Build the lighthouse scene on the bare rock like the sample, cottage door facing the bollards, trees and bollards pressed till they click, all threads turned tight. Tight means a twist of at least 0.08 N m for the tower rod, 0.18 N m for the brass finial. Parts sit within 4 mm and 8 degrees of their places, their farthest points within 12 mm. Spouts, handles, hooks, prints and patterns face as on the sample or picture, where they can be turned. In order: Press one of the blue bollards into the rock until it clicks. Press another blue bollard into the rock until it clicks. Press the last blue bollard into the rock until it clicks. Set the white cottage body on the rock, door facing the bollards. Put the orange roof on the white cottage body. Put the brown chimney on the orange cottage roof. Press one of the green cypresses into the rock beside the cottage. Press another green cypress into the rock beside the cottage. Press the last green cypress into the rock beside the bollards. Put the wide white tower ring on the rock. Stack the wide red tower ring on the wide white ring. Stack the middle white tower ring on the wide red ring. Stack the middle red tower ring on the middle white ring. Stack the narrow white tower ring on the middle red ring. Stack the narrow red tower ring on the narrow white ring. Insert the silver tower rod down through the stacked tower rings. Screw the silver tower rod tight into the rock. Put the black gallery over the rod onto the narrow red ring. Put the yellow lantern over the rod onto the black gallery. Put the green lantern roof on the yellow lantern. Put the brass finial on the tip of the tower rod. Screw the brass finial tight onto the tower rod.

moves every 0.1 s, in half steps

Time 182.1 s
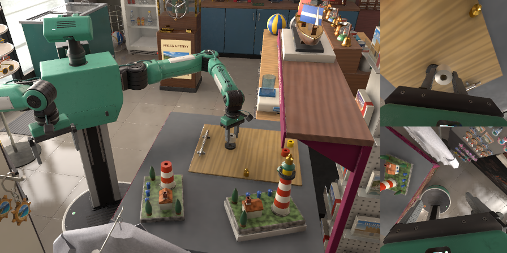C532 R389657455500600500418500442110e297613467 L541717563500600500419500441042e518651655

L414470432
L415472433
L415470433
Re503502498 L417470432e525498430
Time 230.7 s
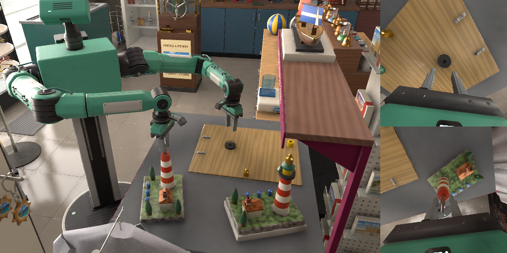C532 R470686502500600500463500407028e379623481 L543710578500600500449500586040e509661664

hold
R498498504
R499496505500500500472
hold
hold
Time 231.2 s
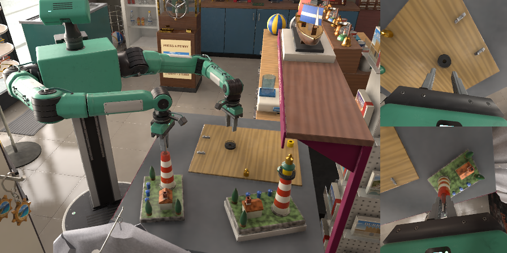C532 R470685502500600500463500407013e379623481 L543710578500600500449500586040e509661664

hold
R498496501499508498500
R498498501500544500500
R498498501500584500500
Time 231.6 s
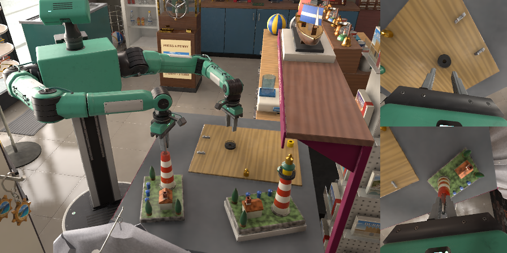C532 R470685502500600500451499413013e379623481 L543710578500600500449500586040e509661664

R497498502500604500500
R497498502502608499500
R497498502502608499500e503484505
R497498502502608499500
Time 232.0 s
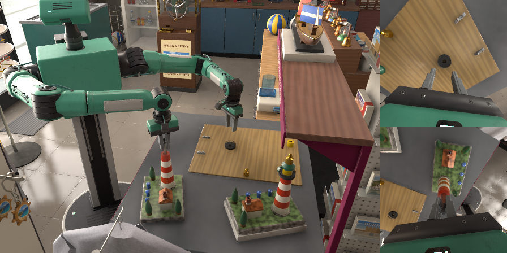C532 R470685502500600499404500473013e379620482 L543710578500600500449500586040e509661664

R498498501502608499500
R498498501502608499500
R498498501502606499500
R498498501502606499500
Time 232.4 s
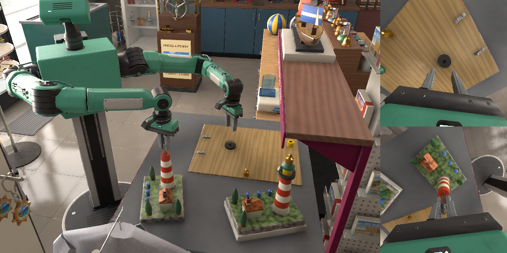C532 R470685502500600499414500550013e380617483 L543710578500600500449500586040e509661664

R498498501502608499500
R498498501502608499500
R498498501500608500500
R498498501500608500500
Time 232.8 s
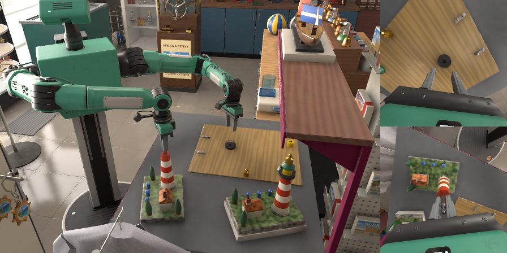C532 R470685502500600499476501597013e380614484 L543710578500600500449500586040e509661664

R498498501502608499500
R498498501502608499500
R498498501501608502500e508480514
R498498501503608501500
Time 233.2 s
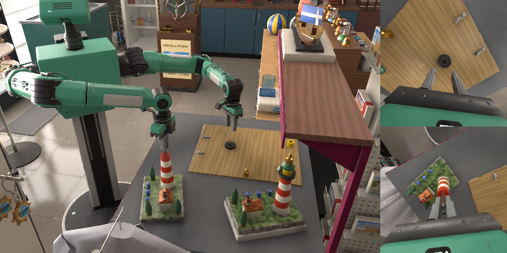C532 R470685502500600499553501585013e380610485 L543710578500600500449500586040e509660664

R498500501502608499500
R498500501500608500500
R498500501503608501500
R497500502502608499500
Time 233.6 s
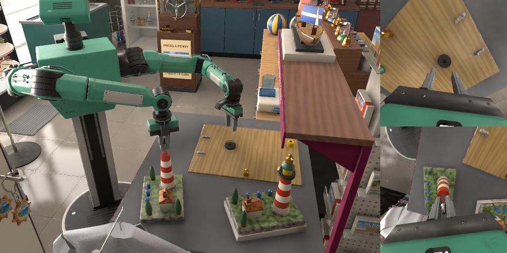C532 R470685502500600499598500520013e381606487 L543710578500600500449500586040e509660664

R497500502500608500500
R498500501500608500500
R497500502500606500500
R497500502500600500500
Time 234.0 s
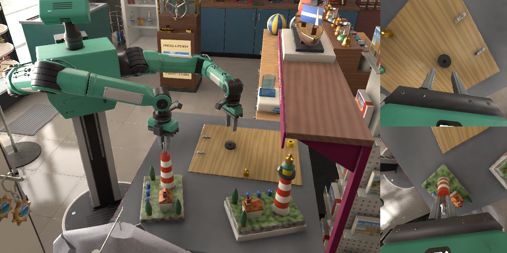C532 R470685502500600499583500444013e382601491 L543710578500600500449500586040e509660664

R497500502500564500500
hold
hold
hold
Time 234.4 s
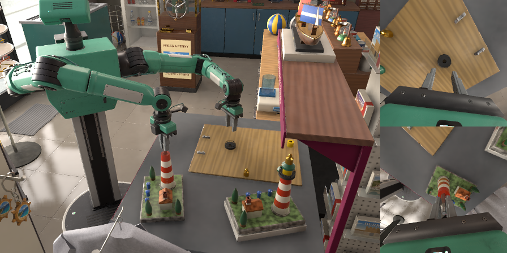C532 R470685502500600499564499423013e382599492 L543710578500600500449500586040e509660664

R497500502500500500515
hold
hold
hold
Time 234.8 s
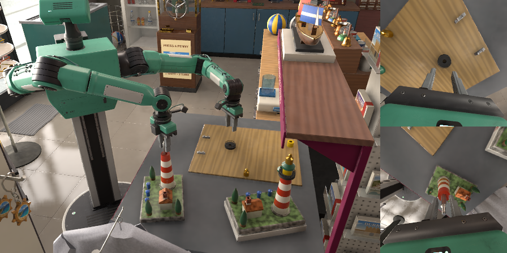C532 R470686502500600499563499423028e382599492 L543710578500600500449500586040e509660664

R497498499500474500500
R497498499500432500500
R497498499500402500500e501524490
R497498502500394500500
